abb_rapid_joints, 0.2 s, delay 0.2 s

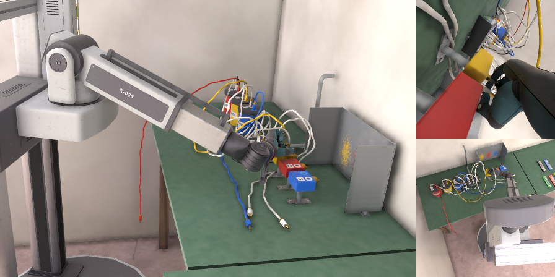R joints 6 67 136 93 -71 161, 734 138 915, 87 48 -11, -48 88 0, 0, tips 19 39 102, 20 60 105, 7 32 68, -7 28 61, -17 31 54. Torso joints 693. Base. Camera 610 -1323 1518, -10 92 -38, 99 13 5
MoveAbsJ [5.7,67.0,135.9,92.6,-71.3,160.9], vmax, fine, tool0;
g_MoveTo 0.0;
Set_thumb [18.5,38.9,101.8];
Set_index [19.7,60.3,105.0];
Set_middle [6.8,31.5,67.9];
Set_ring [-7.5,28.0,61.3];
Set_little [-17.2,30.9,54.2];
Set_torso [692.6];
Set_base [0.0,0.0,0.0];

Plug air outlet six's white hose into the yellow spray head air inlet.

MoveAbsJ [5.6,67.7,132.0,92.4,-71.3,161.6], vmax, fine, tool0;
g_MoveTo 0.1;
Set_thumb [17.5,41.9,100.8];
Set_index [19.9,53.0,102.0];
Set_middle [6.8,31.5,68.9];
Set_ring [-8.5,28.9,62.1];
Set_little [-16.1,30.8,57.0];
